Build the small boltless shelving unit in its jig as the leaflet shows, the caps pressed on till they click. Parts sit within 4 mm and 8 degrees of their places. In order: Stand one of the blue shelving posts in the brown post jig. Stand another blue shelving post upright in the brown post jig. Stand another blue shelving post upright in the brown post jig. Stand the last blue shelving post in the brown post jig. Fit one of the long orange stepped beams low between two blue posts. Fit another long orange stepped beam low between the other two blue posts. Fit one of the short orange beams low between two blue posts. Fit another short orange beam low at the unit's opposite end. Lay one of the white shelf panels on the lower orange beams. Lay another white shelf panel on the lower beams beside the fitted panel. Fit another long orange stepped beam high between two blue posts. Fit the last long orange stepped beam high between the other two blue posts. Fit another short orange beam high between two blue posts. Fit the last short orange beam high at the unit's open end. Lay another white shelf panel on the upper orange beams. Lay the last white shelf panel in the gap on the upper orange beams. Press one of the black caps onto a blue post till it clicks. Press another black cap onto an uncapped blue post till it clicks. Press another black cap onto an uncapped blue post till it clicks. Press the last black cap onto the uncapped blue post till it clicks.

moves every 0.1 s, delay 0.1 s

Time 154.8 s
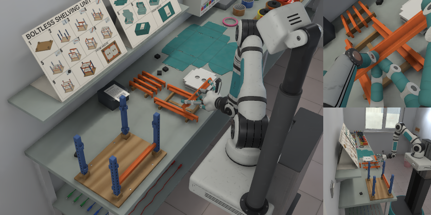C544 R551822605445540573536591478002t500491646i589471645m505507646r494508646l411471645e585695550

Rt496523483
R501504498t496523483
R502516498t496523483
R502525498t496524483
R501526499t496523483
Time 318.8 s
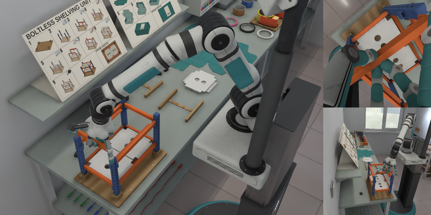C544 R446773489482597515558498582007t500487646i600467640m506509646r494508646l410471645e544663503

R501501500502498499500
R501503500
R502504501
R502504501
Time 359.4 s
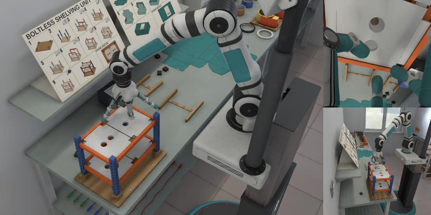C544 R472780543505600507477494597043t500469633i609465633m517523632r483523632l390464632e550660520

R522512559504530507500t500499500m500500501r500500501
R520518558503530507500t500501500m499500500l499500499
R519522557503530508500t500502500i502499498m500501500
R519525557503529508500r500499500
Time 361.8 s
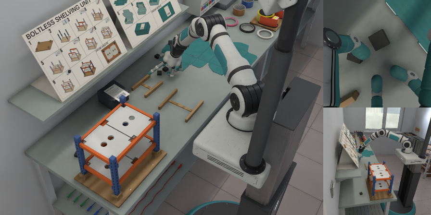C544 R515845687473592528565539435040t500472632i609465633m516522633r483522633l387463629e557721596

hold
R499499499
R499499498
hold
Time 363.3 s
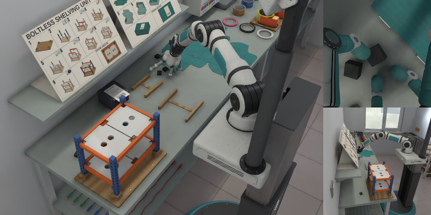C544 R513847690475593526564536432040t500472632i609465633m516522633r483522633l387463629e557726596

R496504504494500494500
R498502501496500495500
R499500500498500497500
hold
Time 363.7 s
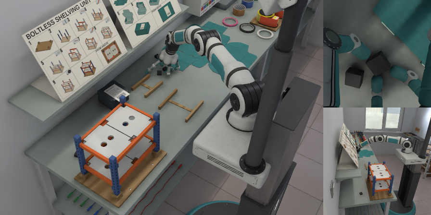C544 R511849692483597518567525430040t500472632i609465633m516522633r483522633l387463629e554739597

R501499499
R501499498500500500500t500501500r501499500
Rt500504500m498497500r503496500
Rt500508500m495494500r505494500
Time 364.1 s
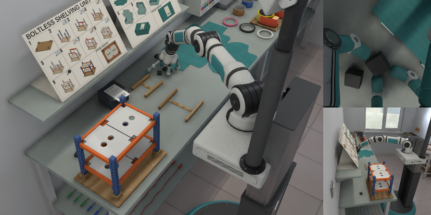C544 R512849692483597518567524430038t500473632i609465633m516522633r484521633l387463629e554739597

Rt500510500m494491500r506492499
Rt500511500m493490500r507491499
Rt500501500m500499499r501499499
Rt500501497i502499498m498498496r502498497l502501502
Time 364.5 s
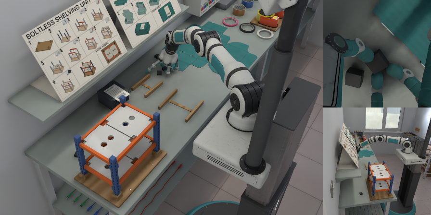C544 R511849692483597518567525430026t500479635i609465633m512517635r488517635l387463629e554739597

Rt500501496i499500500r501497496l505502504
Rt500502497i498500501l506502505
Ri498501502l506502505
Ri498501502l506502505
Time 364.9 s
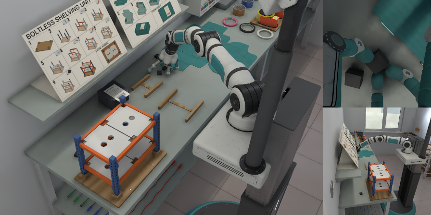C544 R512849692483597518567525430026t500478632i604466637m512517632r488517633l393465634e554739597

Ri498501501l506502505
Ri497501502l506502504
R500498499501500501500m500499500l506502504
R501497498503500503500t500503498i495502503r500497498l506502504
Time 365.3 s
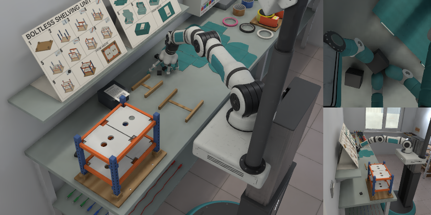C544 R511849692483597518567525430026t500478632i602467638m512517632r488517633l400468639e554739597

R501495498505500505500t500504498m500498500r501497498l507502504
R501493498506500505500i495502503
R502493497506500505500i495502503r501497498
R503493496505500505500i495501503l503501502
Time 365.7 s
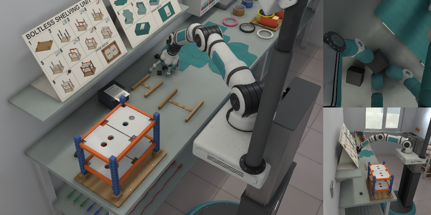C544 R512847691476594525565535432026t500478632i596469642m512517632r488516632l406470643e556730597

R503494496504500504500
R502497498
hold
hold
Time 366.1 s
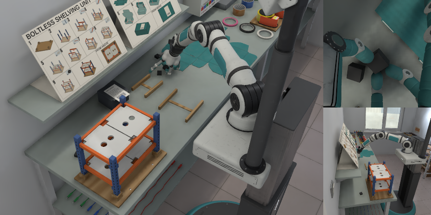C544 R512846691472592529564540434026t500478632i593470644m512517632r488516632l408470644e557726597

R499487485499497500500l499500499
R497475469499494500500
R494467455499491499500
R492468446499489498500t500505497i499501500m499497498r501496498l502501501
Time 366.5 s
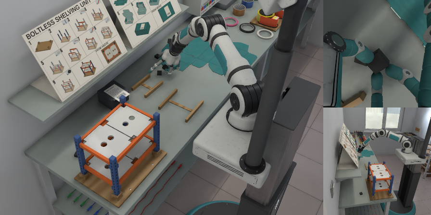C544 R511838680471592525569539438026t500478632i593470644m512517632r488516632l408470644e556712593

R490468443499487497500m499496498
R489469442499487497500i498501501r502495498
R488470441499487497500i498501501
R489470441498487497500l501500500
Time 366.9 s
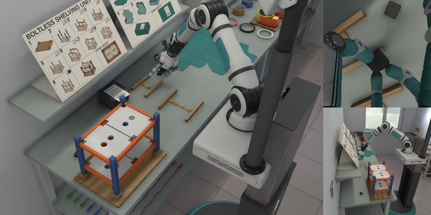C544 R507827658470593521579536450025t500478632i591471644m512516632r488516633l410471645e555696584

R489470441498487498500t500506496
R488471442499487498500
R488471442499487498500
R488470442498487498500
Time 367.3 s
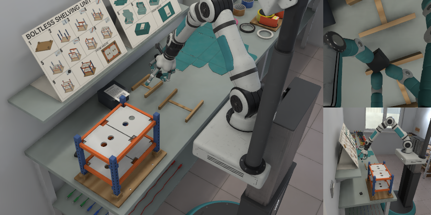C544 R503815634470594515588533466025t500478632i590471645m512516632r488516633l411471645e554679570

R488470442498486498500
R488471442499486498500
R488471442499486499500
R487470442498486499500
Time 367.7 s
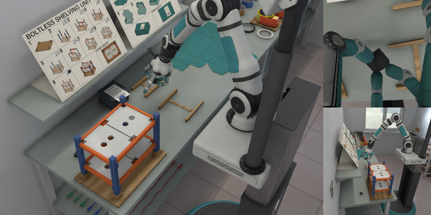C544 R497801606471595507594530486025t500478632i590471645m512516632r488516633l411471645e558664549

R487470442498487499500
R487471442498487499500
R487473442498486499500
R486475442499486499500
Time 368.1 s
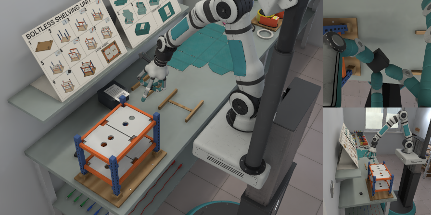C544 R491789580472596500596528504025t500478632i590471645m512516632r488516633l411471645e564657533

R484478441500486499500
R483481439500486499500
R483484439501486499500
R482485439501486499500
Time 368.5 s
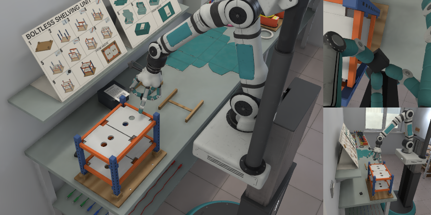C544 R485781555474596496594526524025t500478632i590471645m512516632r488516633l411471645e570654522

R481486439500485499500
R480488439500485498500
R480489439499485498500
R479489439499485499500
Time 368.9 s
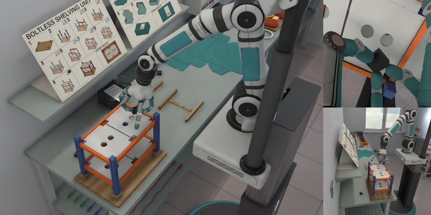C544 R477776528478597492587523544025t500478632i590471645m512516632r488516633l411471645e570654517

R479489439499485499500
R479490439499485499500i499500500m500496498r501495497
R479491439498485499500
R479493439498485499500
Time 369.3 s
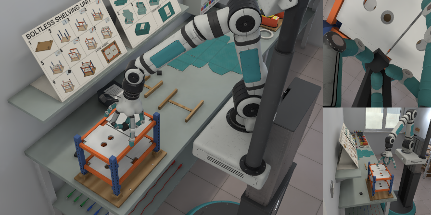C544 R469773505482598488577522560025t500478632i589471645m512516632r488516633l411471645e566654514

R479498441498486499500
R481504447498487499500
R487515465498491500500
R494522483499496500500
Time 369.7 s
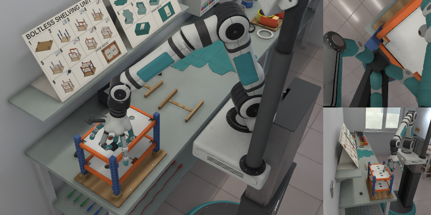C544 R461773481487598483564522573025t500479632i589471645m512516632r487515632l411471645e556657509

R499515495
R500504499t500504497m501497499r501498499
R501500500i501500500
Rl499500500
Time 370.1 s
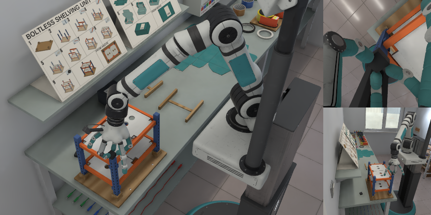C544 R460779479487598483563522574025t500478632i589471645m513516632r487515632l411471645e551660507

Rm500498499
hold
R502499501
R502499502i501499499
hold
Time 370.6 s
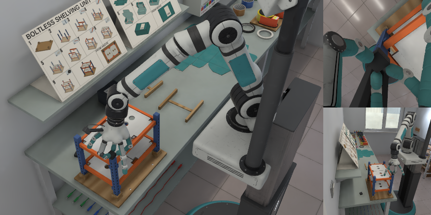C544 R460779479487598482563522574025t500479632i590471645m513516633r488515633l410471645e551660507

hold
hold
R502499500501501500500
R503501499503504500500
R504502498504504500500
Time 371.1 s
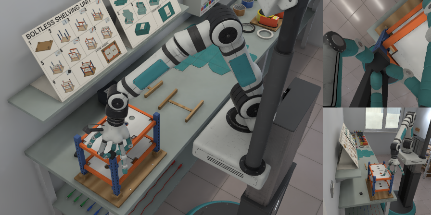C544 R460779479487598484564521574025t500479632i591470644m513516633r488515633l410471645e551660507

R503502499502502500500
R502502500
R501503501
R501504501
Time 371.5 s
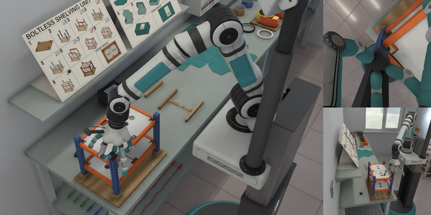C544 R461781479486598487567519572025t500479632i591470644m513516633r488515633l410471645e550660506

R501505501
R502505500
R502505500
R501504500
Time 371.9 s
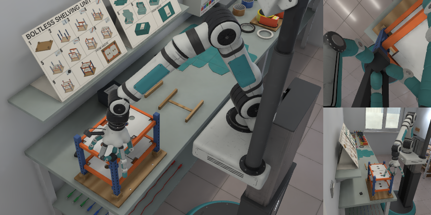C544 R461783479487598487567519572025t500479632i591470644m513516633r488515633l410471645e549661506

R501504501
R502504501
Rt500505496i499501501m498498499r502498499
Rl501500500
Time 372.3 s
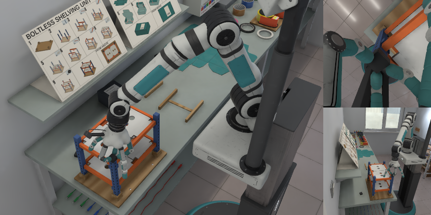C544 R461784479486598487566519572025t500478632i591470644m513516632r488515632l410471645e549661506

Rt500506497m498497499
Rt500506497
R501501500t500503498m499498499r501498499
R501499500t500499500m500500499r500499500l499500500
R501498501m500501500r499500500
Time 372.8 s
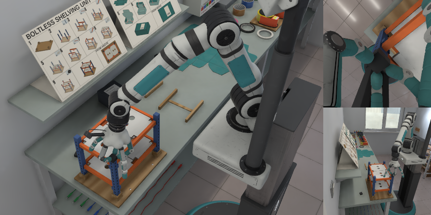C544 R461784479486598487567519572025t500478632i590471645m513516632r488516632l410471645e549661506

R501497501t500499500m501501500r499501500
R502495500t500499500r499502500
R502493500t500498500m502502500r499502500
R501491501t500495500i502499499m503505500r497504500l499500499
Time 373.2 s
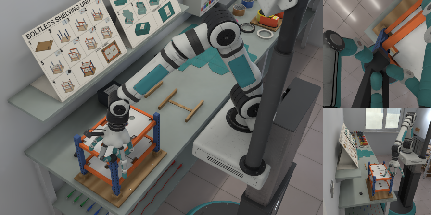C544 R461783479486598487567519572029t500477632i590471645m513517632r487517632l410471645e550660506

R501488501t500495500i512496493m504506500r496506500l489496493
R502486500i513496492l485495491
R502486500t500498501i515495490l484495490
R491488497500504501500t500498501i512496491m501502501r499503501l487496491
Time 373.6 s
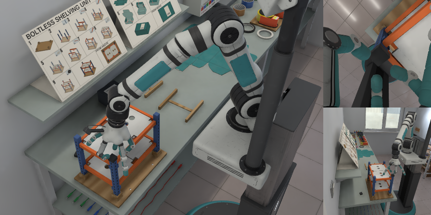C544 R461778479486598487566519572040t500472632i600468639m517523632r483522632l399467638e552659506

R473492490499511501500i509497493r499502500l492497493
R457501485499517502500i507498495
R447512485498520502500l497499497
R444521488497520503500i502499498
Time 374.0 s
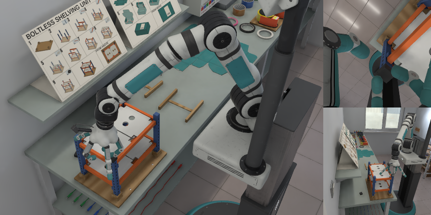C544 R447777474482598488578521559043t500470633i612464630m518524633r482524632l391464632e546662504

R444528493495518503500
R445532499493515503500i502499498l496499496
R446535506492513501500
R449536513492512501500
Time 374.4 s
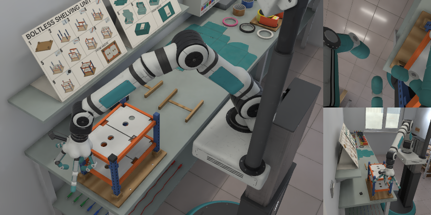C544 R420791472477596485590526534044t500470633i612464630m518524633r482524632l390464632e521681500

R452536520493510501500i501500499
R457536529495509502500l498499497
R462535538498509502500
R469533546500508503500
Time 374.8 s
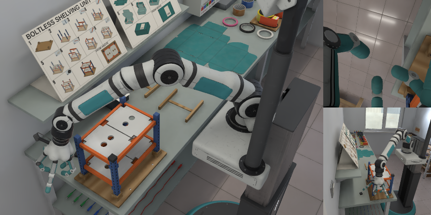C544 R400807483475595482594529518044t500470633i613464629m518524633r482524632l391465632e507701505

R477532552503506504500l498499498
R487531556504505504500l498499498
R498531556506505504500
R509532555506504503500l496499496
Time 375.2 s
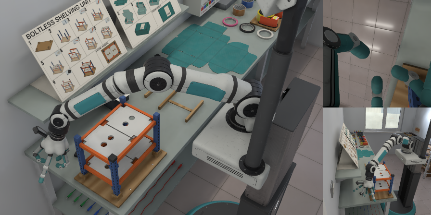C544 R393819502470595488594532513044t500470633i613464629m518524633r482524632l392465633e502710511

R520534552506503500500
R527534549505503497500l497499498
R531533546503502493500
R530530539502502492500l496499496
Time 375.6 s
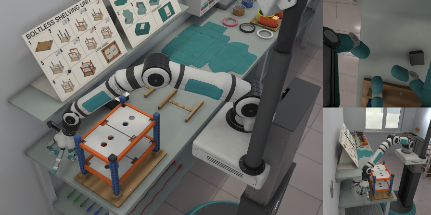C544 R403836527473596496596527511044t500470633i613464629m518524633r482524632l390464632e501714522

R525525531501502492500l497499497
R517515519501501494500
R509506508
hold
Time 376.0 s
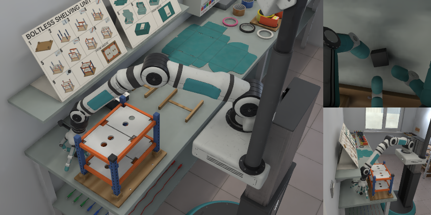C544 R410844536481598498598519509044t500470633i613464629m518524633r482524632l388464629e501718526

hold
hold
hold
R501504500
R501509500
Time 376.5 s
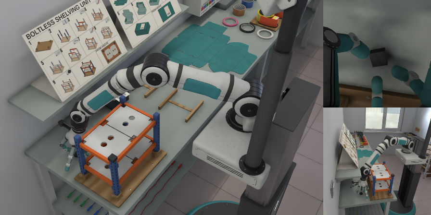C544 R410844536481598498598519509044t500470633i613464629m518524633r482524632l388463629e501718526

R501511500
R502509500
R502506500
R501503500
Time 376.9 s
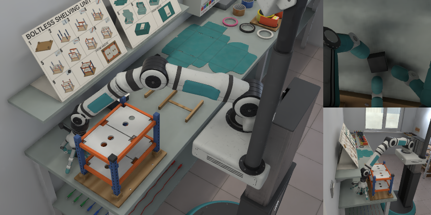C544 R410849536481598498598519509044t500470633i613464629m518524633r482524632l388463629e500722526

R501501500
hold
Rt500503500m499498500r501499500
Rt500506500m497496500r503496500
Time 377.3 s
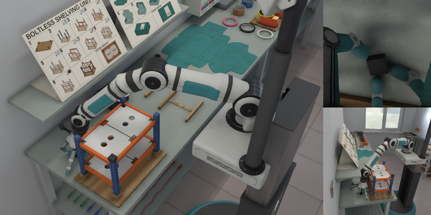C544 R410850536481598498598519509043t500471633i613464629m517524633r482524632l388463629e500722526

Rt500509500m495493500r505493500
Rt500511500m493491500r506491500
Rt500511500m493490500r507491500
Rt500507500m497496499r505493500
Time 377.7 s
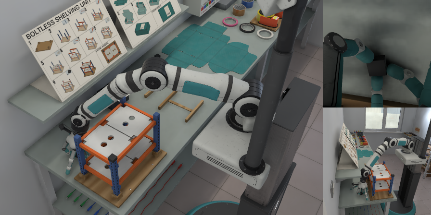C544 R410850536481598498598519509025t500481634i613464629m512517634r487517634l388463629e500722526

Rt500500497i498500501m499499497r502499497l501500501
Rt500502495i495501504m497497495r503497495l506502505
Rt500503494i494502505m496497495r503496494
Rt500503497i494502505m497498497r503497497l506502505
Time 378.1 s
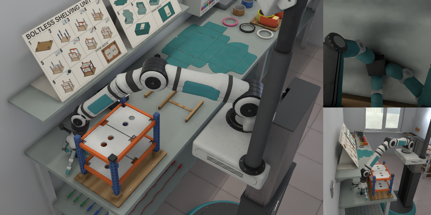C544 R410850536481598498598519509025t500480632i609464632m512516633r487517633l392465633e500722526

Ri494502505l506502505
Ri494502505m498498498l506502505
Ri494502504r503497497l506502504
R501497501i494502504l506502504
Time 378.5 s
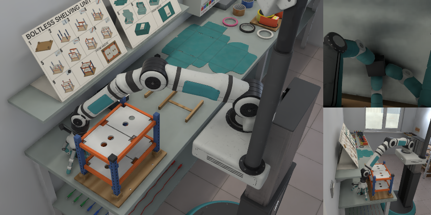C544 R410850536481598498598519509025t500480631i603466637m512516632r487517633l397467637e500722526

R501496501i494502504l506502504
R502494500i493502504r504497497l507502504
R502493500i493502504l507502504
R501490500i494502503m497498498
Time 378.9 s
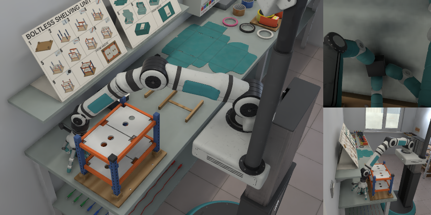C544 R410848536481598498598519509025t500480631i594469642m512516632r487518632l406469643e500721526

R502489500t500504498i495502503m497497498r504496497l504502502
R502492500
hold
hold
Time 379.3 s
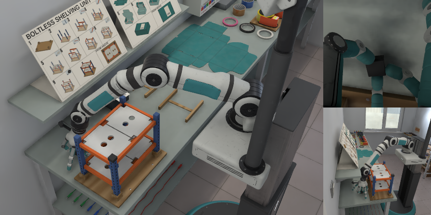C544 R410845536481598498598519509025t500481632i590471645m512516632r487518632l410471645e500719526

hold
R496490491503493501500
R490480480507486502500
R484469469510479502500r503495496l501500500
R480463463512474501500
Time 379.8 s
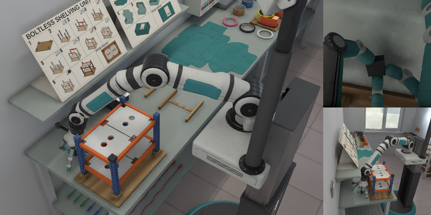C544 R407840530480598502595519524025t500481632i590471645m512516632r488518632l410471645e501715520

R478460462511473499500
R479461462510474496500
R483459462508476494500
R487457460506477493500
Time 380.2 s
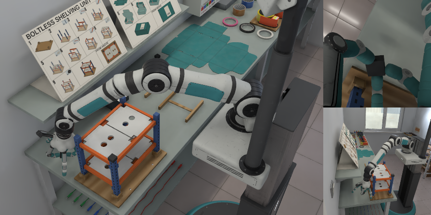C544 R398824514480598510578510561024t500480632i590471645m512516632r487518632l411471645e501715510

R494453463503479493500
R500454468501481493500
R505455477498484493500
R509457483496486494500m497498498r502494497
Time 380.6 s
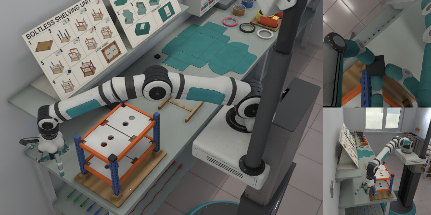C544 R395805499488599509557500582024t500480632i590471645m512516632r487518632l411471645e501715505

R513460491495487496500
R517463497495488497500
R521465504494489498500
R524466508493489499500
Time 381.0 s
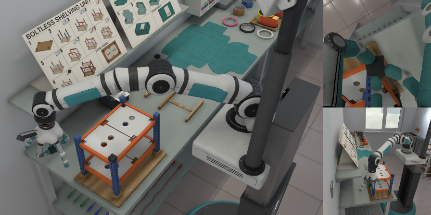C544 R401788495493600500540503592024t500480632i590471645m511515632r486517632l411471645e506702506

R530469513492488500500
R536472516490487501500
R539479517490487502500
R536489517491489503500
